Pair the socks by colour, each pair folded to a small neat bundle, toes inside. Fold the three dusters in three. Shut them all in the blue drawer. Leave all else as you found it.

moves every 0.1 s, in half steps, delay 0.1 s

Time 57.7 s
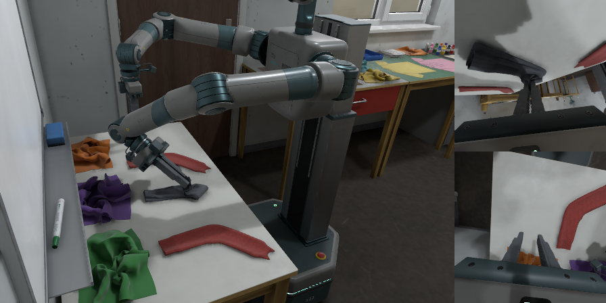C530 R419649561500600500543500410038e439570644 L478662482579554471534500594005e496583479

hold
hold
hold
L504498500500500500510
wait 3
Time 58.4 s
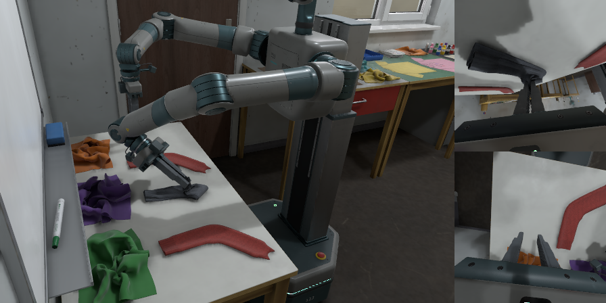C530 R419649561500600500543500410038e439570644 L478663482579555471534501594005e496583479

hold
hold
L502498501500500500516
hold
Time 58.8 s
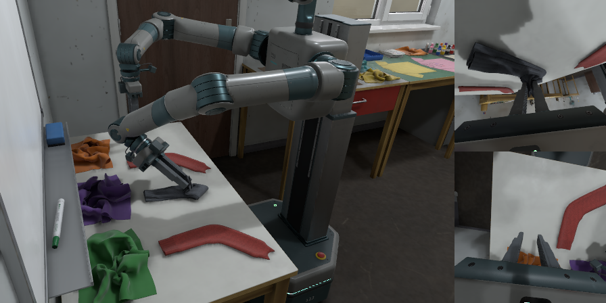C530 R419649561500600500543500410038e439570644 L478662482579555471534501594031e496583479

hold
hold
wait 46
L503498499500500500515
hold
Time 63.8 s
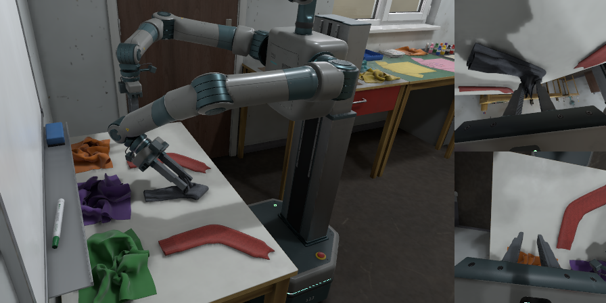C530 R419649561500600500543500410038e439570644 L478662483579554471534501594037e496584479

hold
hold
L504500500500500500516
hold
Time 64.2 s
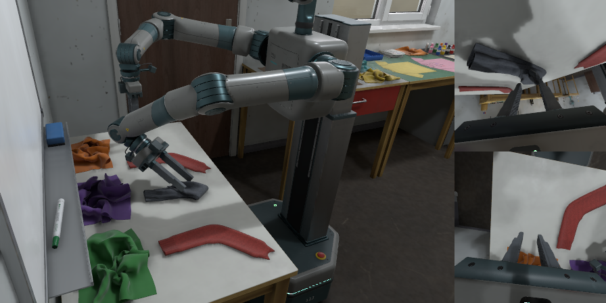C530 R419649561500600500543500410038e439570644 L478662483579554471534501594062e496584479

hold
L503498499
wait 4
L496488498502496505500
L490476498502490510508
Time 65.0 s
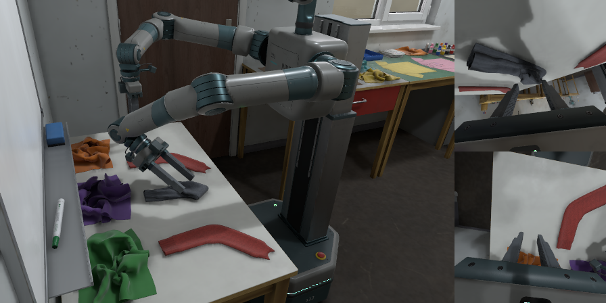C530 R419649561500600500543500410038e439570644 L478663482579554471534501594062e496584479

L480464496505484515500
L476458494506480518500
L472460495507478520500
L470466494507476520500
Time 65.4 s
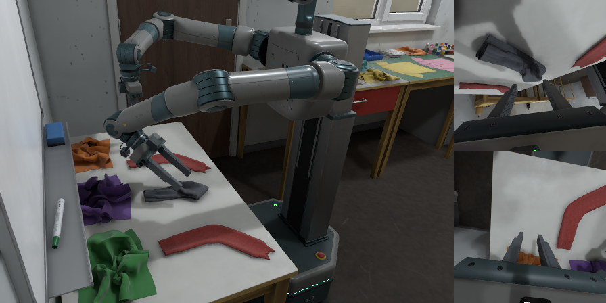C530 R419649561500600500543500410038e439570644 L474657482577561479526501597070e498579475

L466476492504476521500
L466488492504474521500
L465496491502474520500e505496493
L463500491502474520504
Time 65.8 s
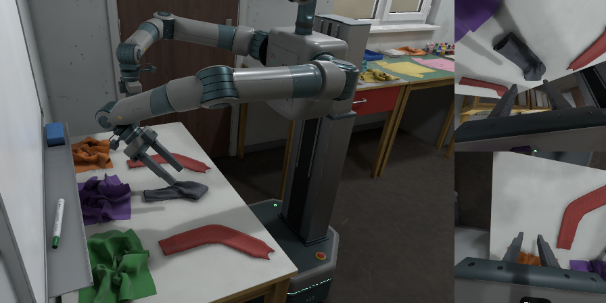C530 R419649561500600500543500410038e439570644 L469654481571570491512500599070e499576472

L461502490501474522500
L459504489501472522504
L459504489499472523500
L460506492500472522500
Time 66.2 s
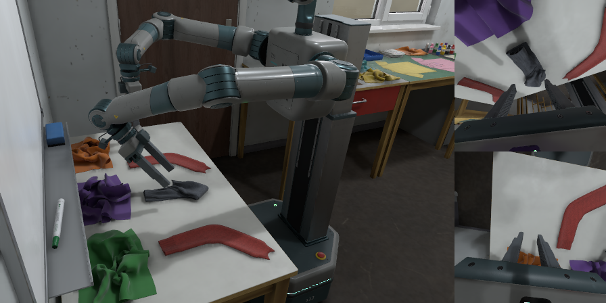C530 R419649561500600500543500410038e439570644 L462655479563578501497500600078e501575470

L463508491498474521500
L463510491498474521500
L467510490496474520500
L469512491497476518500
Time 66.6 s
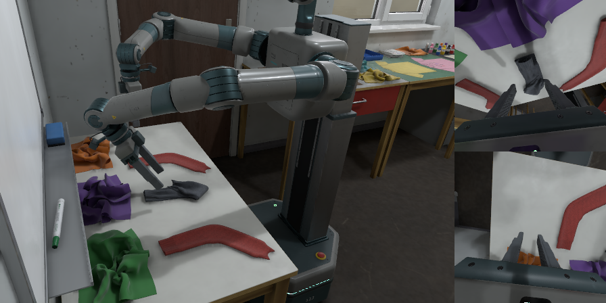C530 R419649561500600500543500410038e439570644 L455656478553584509483500598078e502576467

L473518491497476518500
L475526492496476516500
L482532492496478514500e503512493
L485532494497482512500
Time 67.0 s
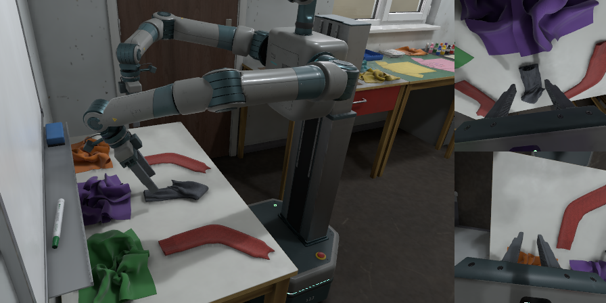C530 R419649561500600500543500410038e439570644 L451660476544589514470501595078e504576464

L493524497
hold
hold
hold
